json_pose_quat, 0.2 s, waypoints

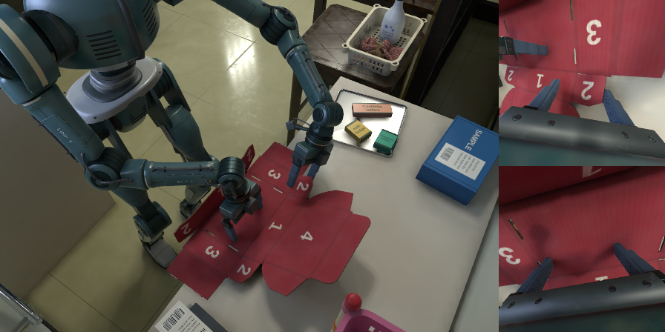R 480 -23 736, 15 2 -99, -11 99 0, 109. L 526 160 774, 1 -45 -89, 17 88 -44, 77. Base. Camera 866 -389 1734, -41 42 -81, 75 66 -4
{"right": {"position": [0.480, -0.023, 0.736], "rotation": [0.076, -0.057, 0.995, 0.005], "gripper": 0.109}, "left": {"position": [0.526, 0.160, 0.774], "rotation": [0.024, 0.083, 0.969, -0.230], "gripper": 0.077}, "base": [0.000, 0.000, 0.000]}

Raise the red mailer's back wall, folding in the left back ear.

{"right": {"position": [0.476, -0.024, 0.724], "rotation": [0.070, -0.063, 0.996, 0.006], "gripper": 0.110}, "left": {"position": [0.522, 0.145, 0.787], "rotation": [-0.019, 0.047, 0.979, -0.195], "gripper": 0.076}}
